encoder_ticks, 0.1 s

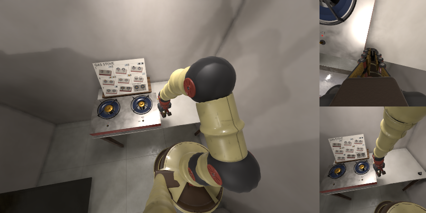R joints -24 3 43 108 -3 26 -2, 420 167 131, 1 -2 -100, 47 -88 2, 12. Torso joints 243. Base. Camera 41 195 956, 48 1 -88, 3 -100 0
1776,2081,2535,3279,2018,2341,2027,12,243,0,0,2048

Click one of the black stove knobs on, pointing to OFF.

1692,2100,2522,3251,2040,2362,2160,0,243,0,0,2048
